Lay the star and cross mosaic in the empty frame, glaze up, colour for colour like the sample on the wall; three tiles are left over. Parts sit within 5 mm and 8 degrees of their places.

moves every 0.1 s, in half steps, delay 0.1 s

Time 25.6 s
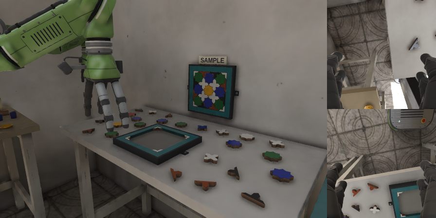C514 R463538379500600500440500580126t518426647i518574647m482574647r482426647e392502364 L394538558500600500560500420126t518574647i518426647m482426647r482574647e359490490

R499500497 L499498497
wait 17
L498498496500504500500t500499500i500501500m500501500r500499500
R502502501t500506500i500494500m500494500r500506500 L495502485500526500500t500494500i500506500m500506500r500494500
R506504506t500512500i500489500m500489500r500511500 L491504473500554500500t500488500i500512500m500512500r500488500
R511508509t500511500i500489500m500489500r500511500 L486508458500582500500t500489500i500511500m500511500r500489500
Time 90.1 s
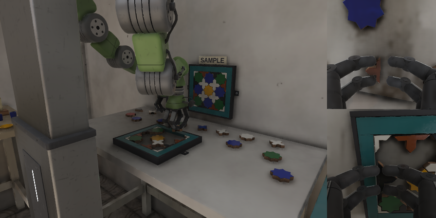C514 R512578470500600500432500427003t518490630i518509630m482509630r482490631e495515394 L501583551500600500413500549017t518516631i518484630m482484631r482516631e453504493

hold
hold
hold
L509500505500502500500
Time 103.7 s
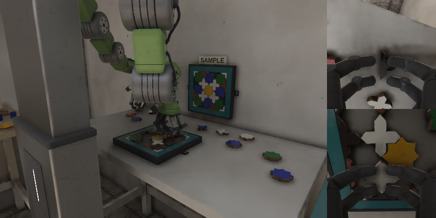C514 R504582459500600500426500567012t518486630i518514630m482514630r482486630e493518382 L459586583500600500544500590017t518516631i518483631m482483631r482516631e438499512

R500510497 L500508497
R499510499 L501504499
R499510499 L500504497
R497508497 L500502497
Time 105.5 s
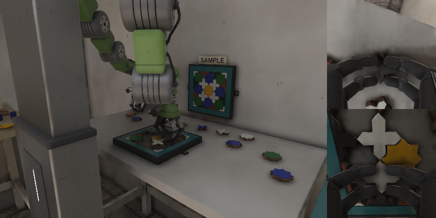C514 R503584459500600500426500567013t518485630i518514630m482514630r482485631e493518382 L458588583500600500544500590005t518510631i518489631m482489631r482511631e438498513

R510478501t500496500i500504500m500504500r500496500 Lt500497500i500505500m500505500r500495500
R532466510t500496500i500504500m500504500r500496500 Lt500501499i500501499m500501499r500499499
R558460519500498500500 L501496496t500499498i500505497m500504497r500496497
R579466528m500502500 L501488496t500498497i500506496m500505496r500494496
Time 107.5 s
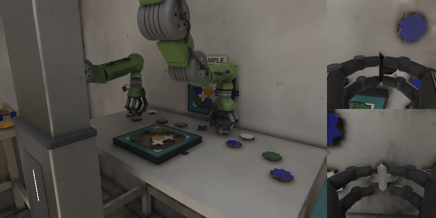C514 R563584481500600500421500562022t518481630i518518630m482519631r482481631e518510420 L465575510500600501558500582003t518509630i518490630m482490630r482509631e416516450

L511502389499508499500
L511502389499506499500
L509502388499506499500
L509500388497508500500
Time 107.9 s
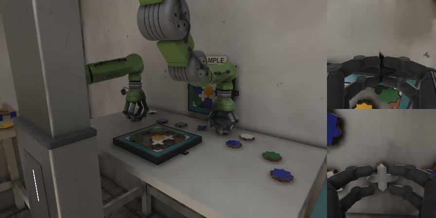C514 R564584481500600500421500562022t518481630i518518630m482519631r482481631e518510420 L467575484500600501562499578003t518509630i518490630m482490630r482509631e402513444

L509500388497508500500
L509502388499506499500
L508504389499506499500
L508508395497506500500
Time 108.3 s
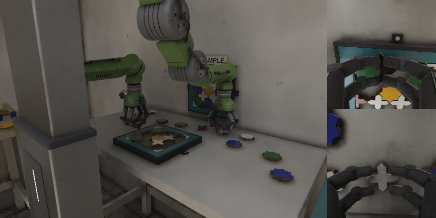C514 R563584481500600500421500562022t518481630i518518630m482519631r482481631e518510420 L469575464500600502566499575003t518509630i518490630m482490630r482509631e393510453

L508514405496506499500
L506520425
L503522449497504500500
L500516473
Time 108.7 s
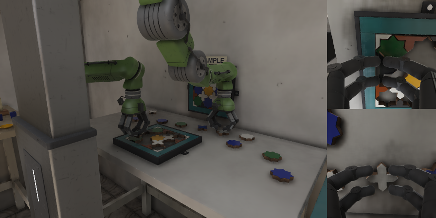C514 R564584481500600500421500562022t518481630i518518630m482519631r482481631e518510420 L470579448500600501568500573003t518509630i518490630m482490630r482509631e395511461

hold
hold
hold
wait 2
L500502500
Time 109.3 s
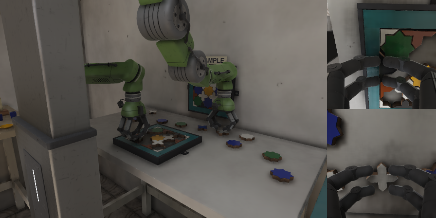C514 R564584481500600500421500562022t518481630i518518630m482519631r482481631e518510420 L470580447500600500569500573003t518509630i518490630m482490630r482509631e395511462

hold
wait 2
R500500500
R503504503500498500500 L500502497
R505504507 L500504497
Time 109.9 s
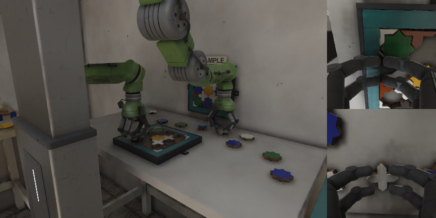C514 R564584481500600500421500561022t518481630i518518630m482519631r482481631e518510421 L471580447500600500569500573003t518509630i518490630m482490630r482509631e395511461

R505504507500496500500 L500504497
R505506507 L500504497
R503506505 L500506497
R500508500 L500508497
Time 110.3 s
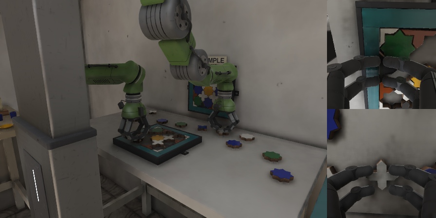C514 R565586483500600500420500560022t518481630i518518630m482519631r482481631e520509423 L471581447500600500569500573003t518509630i518490630m482490630r482509631e396511462

R499508499 L500510497
R499508499 L499510499
R500506500 L499510501
R499506499 L499510501
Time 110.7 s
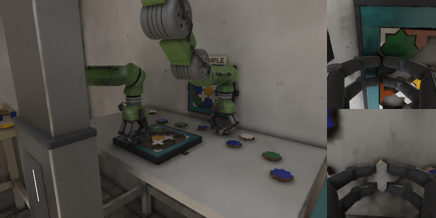C514 R565588483500600500420500560022t518481630i518518630m482519631r482481631e520509423 L471584447500600500569500573003t518509630i518490630m482490630r482509631e396512461

hold
hold
hold
hold
hold
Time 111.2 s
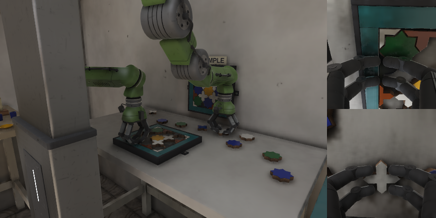C514 R565588483500600500420500560022t518481630i518518630m482519631r482481631e520509423 L471584447500600500569500573003t518509630i518490630m482490630r482509631e396512461

hold
Lt500495497i500510494
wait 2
Rt500505500i500496500m500496500r500505500 Lt500497498i500506497m500506496r500493496
Rt500506500m500495500 Lt500499500i500501500m500501500r500499500
Ri500496500m500495500r500505500 Lt500501500i500499500m500499500r500501500
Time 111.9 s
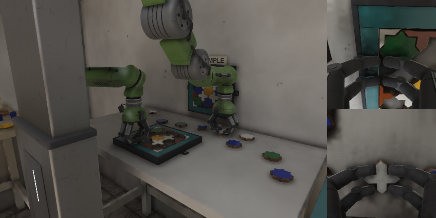C514 R565588483500600500420500560015t518485630i518516630m482516631r482484631e520509423 L471584447500600500569500573003t518509630i518490630m482490630r482509631e396512461

Rt500503500i500496500m500495500r500504500 L499498499t500502500i500498500m500498500r500502500
Rt500498500i500500501m500499500r500501500 L499488501t500503500i500497500m500497500r500503500
Rt500501498i500495498m500495497r500506497 L500476508500498500500t500507500i500493500m500493500r500507500
L503466535500490500500t500508500i500492500m500492500r500508500
